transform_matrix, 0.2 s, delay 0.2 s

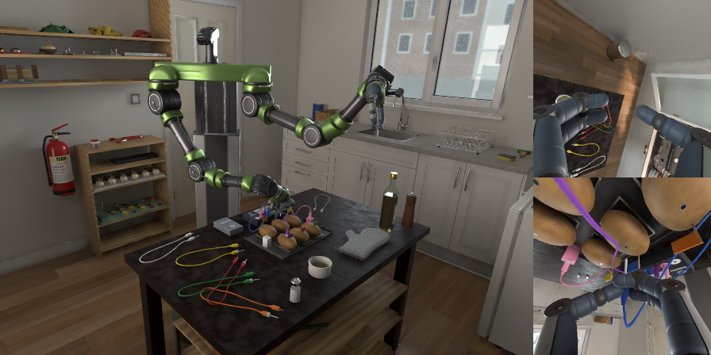R 278 352 882, -62 11 -78, 0 -99 -14, 0, tips 0 -7 127, 12 -2 128, -12 13 132. L 695 611 1355, 62 -11 -78, 68 -43 60, 34, tips 0 26 129, 12 -25 130, -12 -25 130. Base. Camera 1802 280 1549, -95 0 -32, -1 100 2
right matrix: 0.788 -0.001 -0.616 0.278 0.084 -0.990 0.109 0.352 -0.610 -0.138 -0.780 0.882; gripper: 0.000; thumb: 0.000 -0.007 0.127; index: 0.012 -0.002 0.128; middle: -0.012 0.013 0.132
left matrix: 0.401 0.675 0.619 0.695 0.895 -0.432 -0.109 0.611 0.193 0.598 -0.778 1.355; gripper: 0.034; thumb: 0.000 0.026 0.129; index: 0.012 -0.025 0.130; middle: -0.012 -0.025 0.130
base: 0.000 0.000 0.000

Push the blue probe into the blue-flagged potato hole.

right matrix: 0.788 -0.001 -0.616 0.277 0.084 -0.990 0.109 0.352 -0.610 -0.138 -0.781 0.877; thumb: 0.000 0.000 0.123; index: 0.012 -0.005 0.126; middle: -0.012 0.001 0.125
left matrix: 0.402 0.675 0.618 0.695 0.895 -0.432 -0.110 0.610 0.192 0.598 -0.778 1.355
